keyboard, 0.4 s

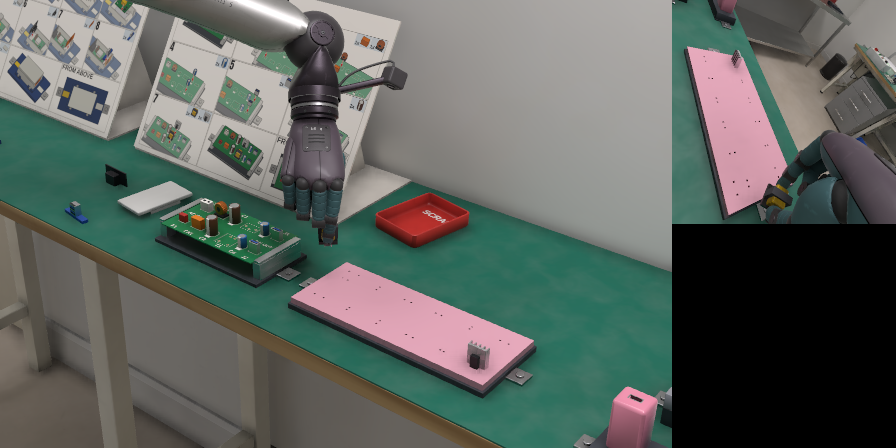R -9 647 1176, 0 100 1, 3 1 -100, 8, tips 15 30 124, 15 62 126, 6 44 71, -10 40 63, -21 39 56. Camera 726, 0 48 88, 100 0 0

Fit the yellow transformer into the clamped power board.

> a37 w15 q35 x8
